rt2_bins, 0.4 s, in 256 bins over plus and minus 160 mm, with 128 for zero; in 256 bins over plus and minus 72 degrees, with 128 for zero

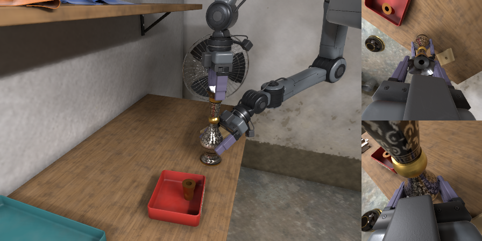R 379 42 67, 61 54 -58, 66 -75 0, 79. L 377 40 249, 0 0 -100, 38 -93 0, 63. Base. Camera 334 710 488, 20 -87 -45, -97 -23 1

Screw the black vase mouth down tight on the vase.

0 128 128 128 128 128 128 67 128 127 129 128 128 143 50 128 128 128
